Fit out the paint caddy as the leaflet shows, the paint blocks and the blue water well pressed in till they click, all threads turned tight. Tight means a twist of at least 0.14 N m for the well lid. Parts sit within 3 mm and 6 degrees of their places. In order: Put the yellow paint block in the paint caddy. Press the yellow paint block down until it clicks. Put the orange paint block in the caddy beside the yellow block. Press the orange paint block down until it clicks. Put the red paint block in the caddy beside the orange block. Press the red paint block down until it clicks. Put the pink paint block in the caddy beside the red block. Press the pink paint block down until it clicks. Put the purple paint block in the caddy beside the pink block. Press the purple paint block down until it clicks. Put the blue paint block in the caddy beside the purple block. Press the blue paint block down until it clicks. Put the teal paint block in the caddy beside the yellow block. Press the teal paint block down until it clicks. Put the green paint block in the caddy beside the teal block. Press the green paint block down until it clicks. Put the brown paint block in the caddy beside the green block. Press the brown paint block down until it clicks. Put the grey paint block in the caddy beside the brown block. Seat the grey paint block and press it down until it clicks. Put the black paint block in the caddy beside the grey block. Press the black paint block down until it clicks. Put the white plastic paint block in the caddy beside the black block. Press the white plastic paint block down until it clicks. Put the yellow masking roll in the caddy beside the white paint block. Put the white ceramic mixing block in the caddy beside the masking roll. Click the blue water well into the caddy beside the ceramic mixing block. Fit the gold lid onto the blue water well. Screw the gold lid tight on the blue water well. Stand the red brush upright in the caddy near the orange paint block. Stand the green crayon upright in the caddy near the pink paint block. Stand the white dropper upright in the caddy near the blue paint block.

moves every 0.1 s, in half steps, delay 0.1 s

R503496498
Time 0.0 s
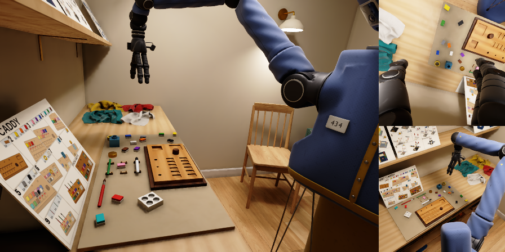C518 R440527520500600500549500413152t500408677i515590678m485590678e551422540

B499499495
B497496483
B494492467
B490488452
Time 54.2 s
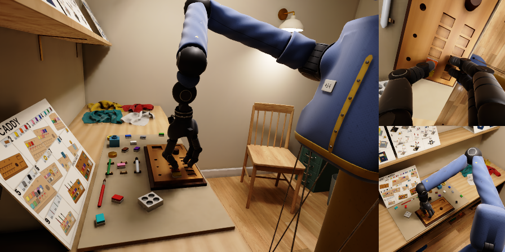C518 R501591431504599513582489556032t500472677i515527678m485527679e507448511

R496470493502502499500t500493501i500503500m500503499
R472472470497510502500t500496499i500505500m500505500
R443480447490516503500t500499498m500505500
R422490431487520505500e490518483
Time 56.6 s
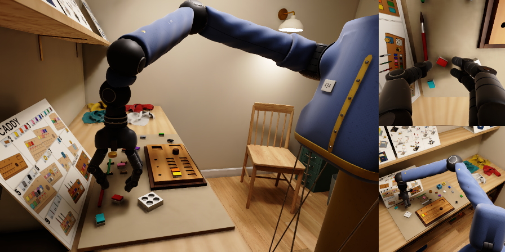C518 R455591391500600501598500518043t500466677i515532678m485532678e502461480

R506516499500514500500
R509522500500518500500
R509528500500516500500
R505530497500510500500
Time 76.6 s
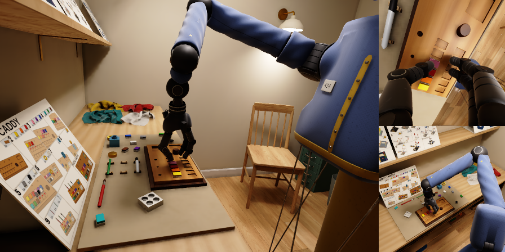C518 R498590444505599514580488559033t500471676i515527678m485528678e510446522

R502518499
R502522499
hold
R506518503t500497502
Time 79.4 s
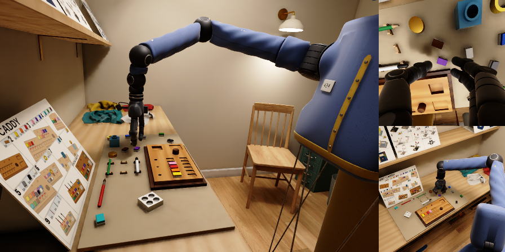C518 R448591481500600500495500600043t500466677i515532678m485532678e517462554

R501516497500496500500
R501528497500496500500
R501532497501496502500
R502528499
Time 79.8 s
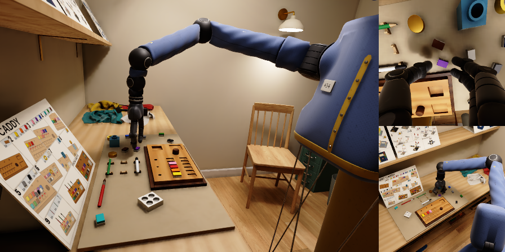C518 R447596481500600500493500600043t500466677i515532678m485532678e516465553

R502518499
R502508499
hold
hold
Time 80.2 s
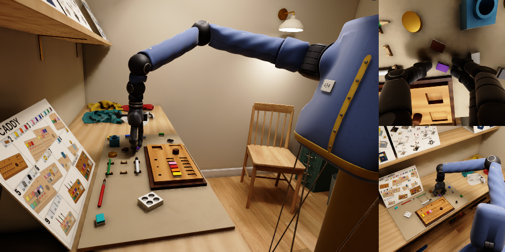C518 R447600481500600500492500600043t500466677i515532678m485532678e515467553

Rt500504500i500496500m500496500
Rt500508500i500494500m500494500
Rt500503499i500498499m500497499
Rt500502500i500497500m500497500
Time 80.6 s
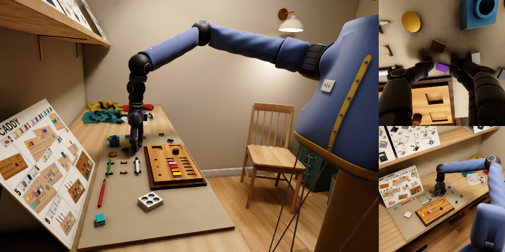C518 R447600481500600500492500600034t500471676i515528678m485528678e515467553

Rt500504500i500496500m500495500
Rt500504501m500496501
Rt500504500i500496500m500496500
Ri500498500
Rt500505498i500496499m500495498
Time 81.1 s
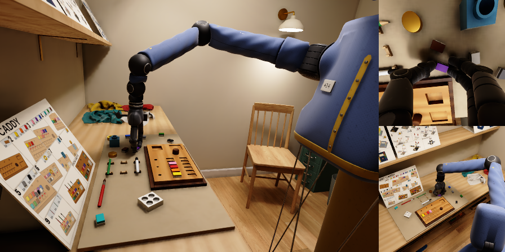C518 R447600481500600500492500600026t500475677i515523678m485524678e515467553

Rt500508497i500495498m500493498
Rm500494498
R502498499i500497499m500493498
R502500499t500505499
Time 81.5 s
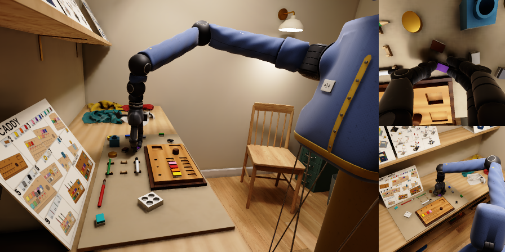C518 R447600481500600500492500600021t500478676i515519676m485523678e515467553

hold
hold
hold
R503482498
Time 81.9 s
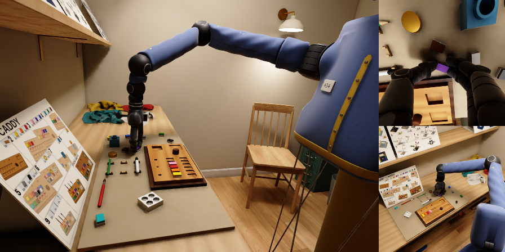C518 R447600481500600500492500600020t500477676i515518676m485523678e515467553

R507464496500502500500
R521438484500512500500
R540426469500526500500
R563440449500544500500e507480505
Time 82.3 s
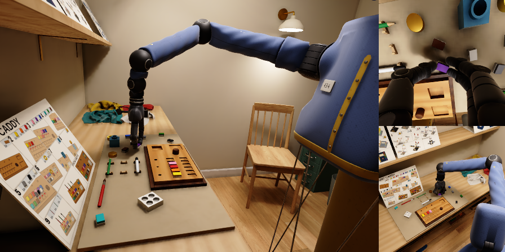C518 R449594480500600500496500600020t500478676i515518676m485523678e517464554

R583472435500558500500i500500501e499500498
R592492428502564499500e489510485
R592498428505566497500e482512471
R591498429511564499500t500504499m500494499e473506448
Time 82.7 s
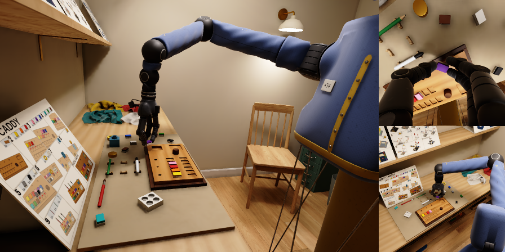C518 R464586468499600500534500594020t500478676i515518677m485523678e517461554

R590500427515562498500t500503499i500501500m500495499e468486422
R586504429517560497500e468452390
R577510436517554497500t500502499i500502500e472450389
R551520460511536499500m500496499e480484427
